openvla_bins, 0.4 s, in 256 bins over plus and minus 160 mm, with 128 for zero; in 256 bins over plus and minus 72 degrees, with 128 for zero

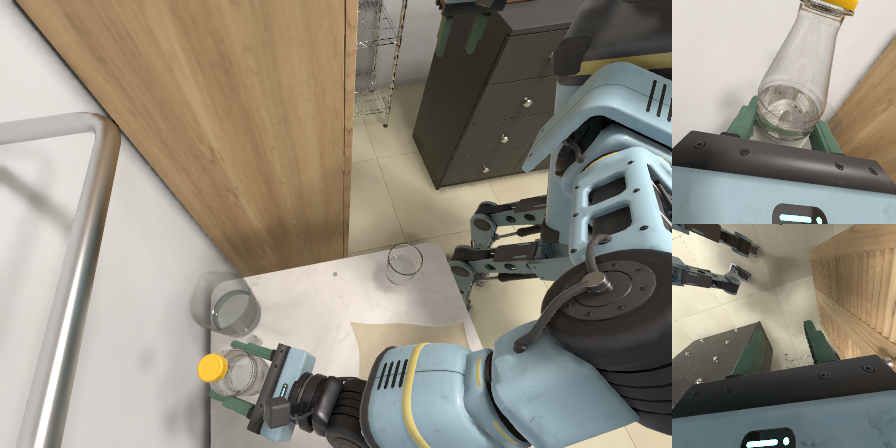R 242 -358 623, 2 49 87, -99 12 -4, 52. L -162 223 472, -92 -13 37, 30 -84 46, 60. Camera 750, -2 -49 -87

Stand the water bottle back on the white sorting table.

128 128 128 128 128 128 121 87 168 170 128 116 107 130
